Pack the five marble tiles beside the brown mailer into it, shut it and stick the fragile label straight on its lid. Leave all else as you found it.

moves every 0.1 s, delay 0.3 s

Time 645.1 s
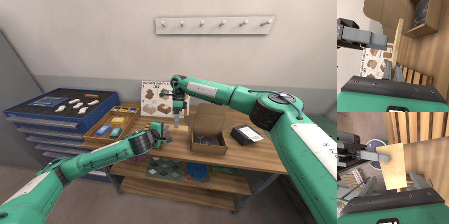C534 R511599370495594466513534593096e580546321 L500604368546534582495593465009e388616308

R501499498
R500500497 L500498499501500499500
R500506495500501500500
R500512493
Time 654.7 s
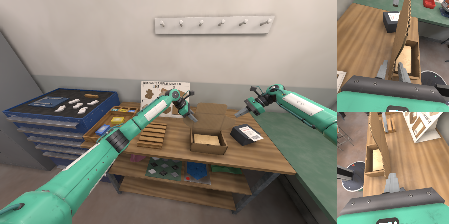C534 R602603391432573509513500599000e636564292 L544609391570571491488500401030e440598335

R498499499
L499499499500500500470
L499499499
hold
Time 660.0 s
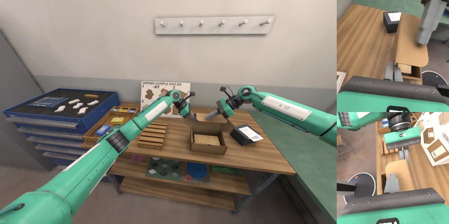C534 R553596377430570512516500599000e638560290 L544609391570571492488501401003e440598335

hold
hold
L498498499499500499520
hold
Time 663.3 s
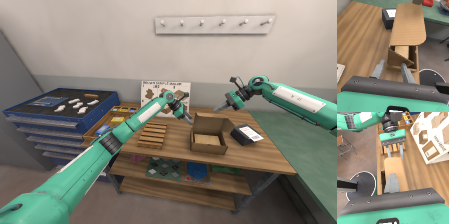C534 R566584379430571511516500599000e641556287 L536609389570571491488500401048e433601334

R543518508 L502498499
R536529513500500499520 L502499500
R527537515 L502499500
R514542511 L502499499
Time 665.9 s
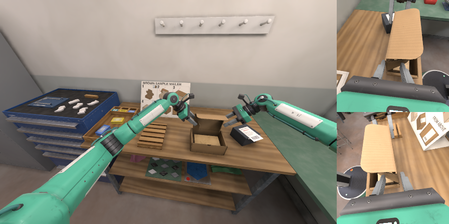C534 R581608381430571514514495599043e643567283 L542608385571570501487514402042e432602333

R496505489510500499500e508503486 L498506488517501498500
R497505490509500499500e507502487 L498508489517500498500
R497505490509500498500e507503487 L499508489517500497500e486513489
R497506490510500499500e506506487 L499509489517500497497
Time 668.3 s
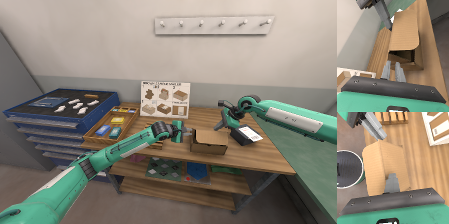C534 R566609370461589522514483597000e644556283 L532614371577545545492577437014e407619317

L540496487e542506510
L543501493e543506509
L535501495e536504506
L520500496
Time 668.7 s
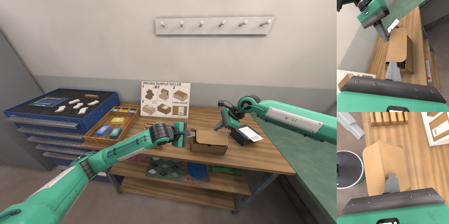C534 R566609370460589522514482597000e644557283 L536606357577545545492577437000e411620318

L506499498
hold
hold
hold
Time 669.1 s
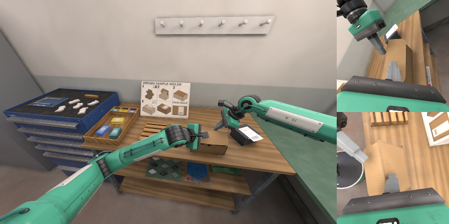C534 R566609370460589522514483597000e643557283 L550606355577546545491577436000e425622321

hold
hold
L499499500
hold
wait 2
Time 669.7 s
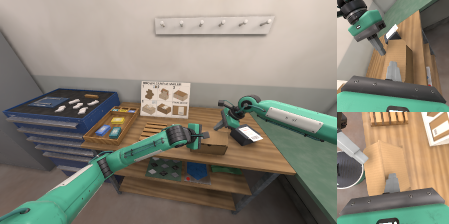C534 R566609370460589522514483597000e644557283 L551606355577546545491577436000e425622321

L500507503
L501515506
L500518509
L500517510
L500515512e498501499
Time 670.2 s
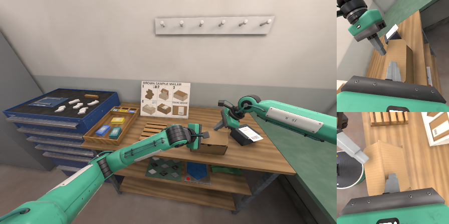C534 R566609370460589522514482597000e644557283 L551607356577546545491577437000e425622320

R499499498 L501514512e498499500
R498504496 L500513507
R498509493 L499514500
R498511491 L498515496
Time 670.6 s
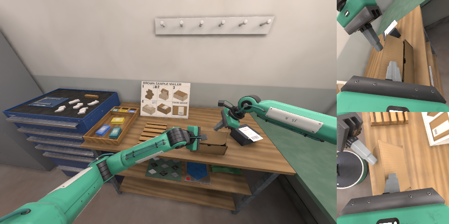C534 R566609370460589522514483597000e644557283 L551614361577545545491577437000e425624319

R498510491 L498513495
R498506493 L499507497
L499502499
hold
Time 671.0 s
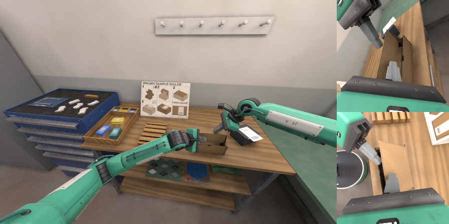C534 R566613368460589522514483597000e645558282 L551620362577546544491577436000e424627317

R499500499
R499501498 L498498499
R499506496 L491494493501499500500
R498512494 L483489486502497501500e488501497
R498517492 L475485484501496503500
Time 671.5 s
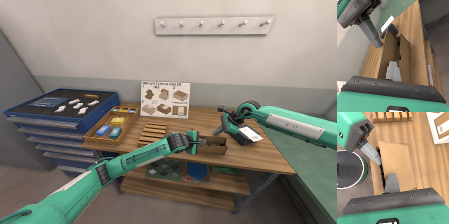C534 R566614367460589522514482597000e645559281 L551623361577546544491577436000e423628316

R498518493 L472484486498495505500
R498516495 L474485494494495507500
R498515496 L478487501491495507500
R498513497 L482489506489495507500
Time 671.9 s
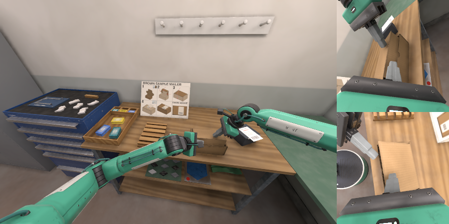C534 R565619365460589522514483597000e646560280 L545619356575547547492577437000e419628315

R498511498 L484491507489495507500e502481516
R498506498 L486491508489496508500
R500500498500500500510 L488491508489496508500
R506485497503499500507e504492495 L492492508489496508500
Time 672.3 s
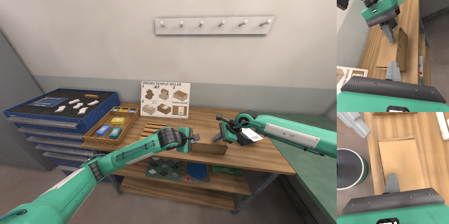C534 R565625363460589522514482597000e646563280 L536614356566559546490568428000e417623318

R514473496506498500511 L496494509490496508500
R529474494511495501500 L502494511490496509500
R541483492515493501509 L507495511490496510500
R548490491517492501500 L514498512491496510500
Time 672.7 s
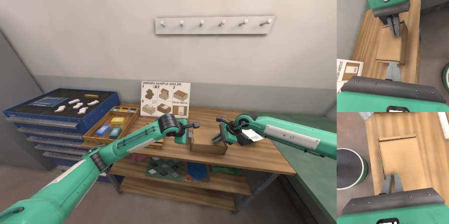C534 R566625363460589523514481597005e647562278 L532611360556573539487554417000e420615324

R548492491518492501507 L518499513491497510500
R547493491518492501500e516506451 L522500514492497510500
R547495490518492501503e512505454 L525500515492497511500
R547499490518491501500e509504458 L526501515492498511500
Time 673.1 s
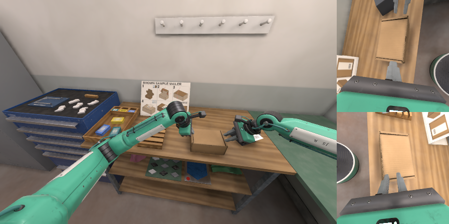C534 R582616360456582536506463593022e656562262 L534609365543585530486540409000e431607331

R549503491518491501500 L527501515492498511500
R550506491518492501500 L527500515493497510500
R549509491518492501500 L527499515493497510500
R549513494518492500500 L527499515492497511500
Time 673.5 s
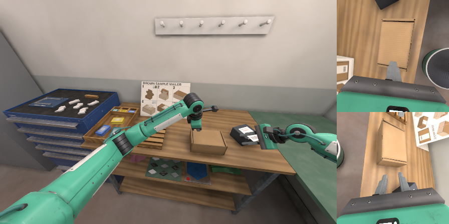C534 R602616356450570551496440580032e661565241 L545611372528594520484525404000e449598335

R547514499517492500500 L527499515493498511500
R537514504513494500500 L523499513494498509500
R526513508509496501500 L519499511495498507500
R515509508505497500500 L512499508497499505500
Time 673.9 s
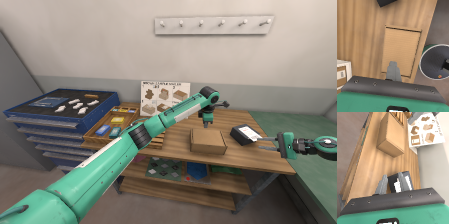C534 R624620353442555561489421561032e662567229 L557611378512599508485510402000e470585335

R506504504 L505498503
hold
L497499499
hold
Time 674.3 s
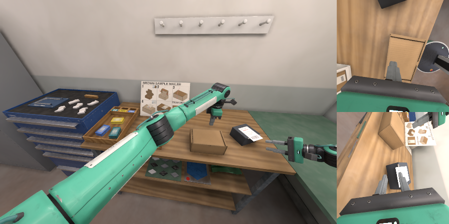C534 R636626356438546563486414548032e661572232 L565611383500600500487500401000e491570327

L499500498500499500500
L499499498
R500500499 L498498498500500500500
hold
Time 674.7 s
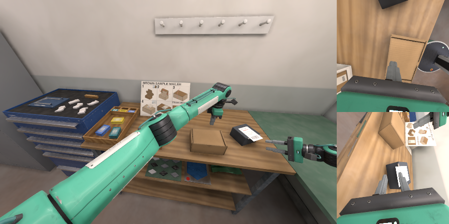C534 R637626356438546563485414548032e662572233 L566611384500600500487500401000e492570327

hold
hold
R497501510
R496503521500499500500
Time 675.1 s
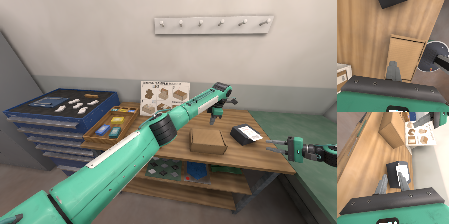C534 R637627356438546563485414548032e661572233 L566611384500600500487500401000e492569327

R494503526
R495502524500499500500e494508527
R494500520e495504525
R494497516e495505519
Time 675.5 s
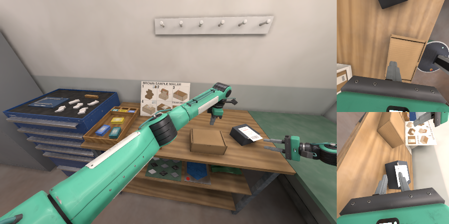C534 R636627361437546563485414548032e661574237 L566611384500600500487500401000e492569327

R496497509e497504512 L498499498
hold
hold
R499498499501500500468
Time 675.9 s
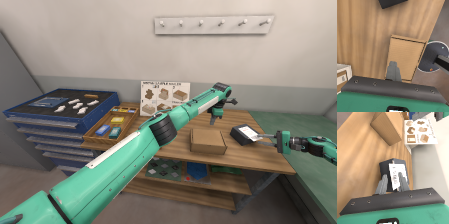C534 R634628370436546562485414548032e659576246 L566611383500600500487500401000e492569326

hold
hold
hold
hold
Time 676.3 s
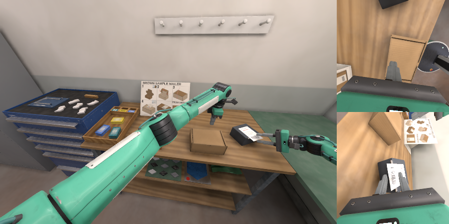C534 R634628371437545563485413547024e659576247 L566611384500600500487500401000e492569326

hold
hold
hold
R500497496
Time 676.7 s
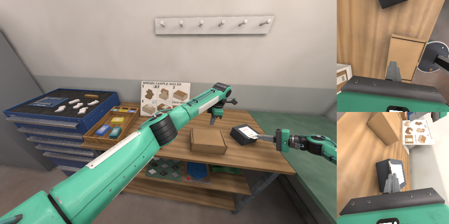C534 R634626372436544564485412546000e659576247 L566611384500600500487500401000e493569327

R500486495
R501470492500500500500
R500458489503500500500
R495453487507501500500 L497498497
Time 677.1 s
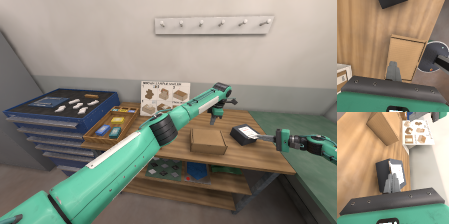C534 R634626371436544563485412546000e659576246 L566611384500600500487500401000e493569326

R487455488510502500500
R471470491511505498500
R456486494512507496500 L498499498
R448497496511508496500e501498490 L498499497
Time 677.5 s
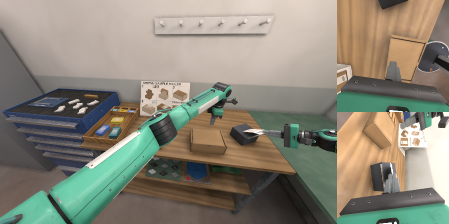C534 R634611368437541566486410542000e661571239 L566611384500600500487500401000e492569327

R447500496511509498500
R447502497511509499500
R449505497510510500500
R448505498510510502500e498509518
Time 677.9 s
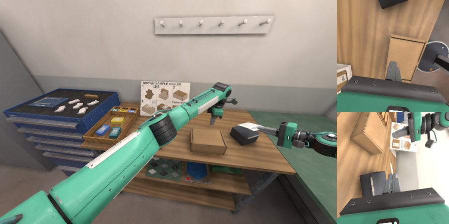C534 R619604365445532577485405529000e662569231 L566611383500600500487500401000e492570327

R447505497509510503500e496510526
R447504497509509505500e494515531 L498498498500499500500
R450509497507510506500
R451511498507509506500 L498499498
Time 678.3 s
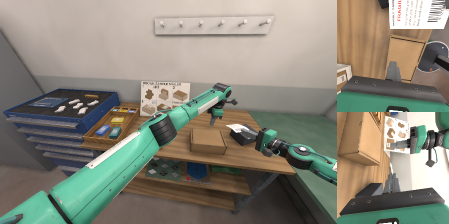C534 R597607364457520588488402516000e661572235 L566611383500600500487500401000e492570327

R452514499507508506500
R461516501506505504500
R471515503504503501500
R484509502
